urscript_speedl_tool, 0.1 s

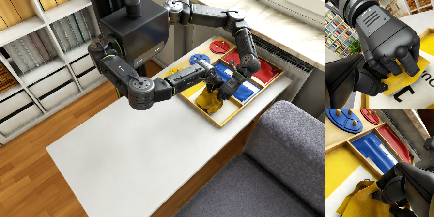R 193 872 728, -4 99 -12, 75 11 65, 0, tips 12 28 105, 20 40 105, 6 40 106, -9 36 47, -18 35 43. L 226 870 671, -23 97 -11, 73 24 64, 0, tips 13 -27 105, 22 -39 105, 5 -38 105, -8 -36 47, -18 -35 43. Base. Camera 926, -4 81 58, 100 5 0

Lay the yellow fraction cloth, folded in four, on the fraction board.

speedl(in_tool([0.000, 0.034, 0.028, 0.03, 0.02, 0.00]), a=5) # right
rq_move(255) # right
set_thumb([0.000, 0.000, 0.000]) # right
set_index([0.000, 0.000, 0.000]) # right
set_middle([0.000, 0.000, 0.000]) # right
set_ring([0.000, 0.000, 0.000]) # right
set_little([0.000, 0.000, 0.000]) # right
speedl(in_tool([-0.002, 0.039, 0.020, 0.10, 0.00, 0.00]), a=5) # left
rq_move(255) # left
set_thumb([0.000, 0.000, 0.000]) # left
set_index([0.000, 0.000, 0.000]) # left
set_middle([0.000, 0.000, 0.000]) # left
set_ring([0.000, 0.000, 0.000]) # left
set_little([0.000, 0.000, 0.000]) # left
set_base([0.000, 0.000, 0.00])
